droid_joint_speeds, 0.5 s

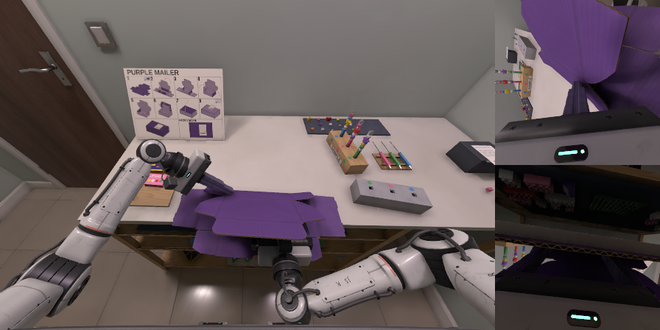R joints 44 27 -115 113 -39 -99 111, 422 -92 797, 96 0 -28, 0 100 0, 128. L joints 29 23 -25 89 74 -85 54, 479 61 832, 1 -72 -69, -43 62 -65, 0. Torso joints 360. Base. Head 0 48. Camera 148 0 1327, 67 0 -74, 0 -100 0

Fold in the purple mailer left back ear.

[0.00, 0.00, 0.00, 0.00, 0.01, 0.01, 0.00, 0.00, -0.04, 0.01, -0.05, -0.01, -0.05, 0.04, -0.17, 1.00, 0.000, 0.000, 0.000, 0.000, 0.00, 0.00]
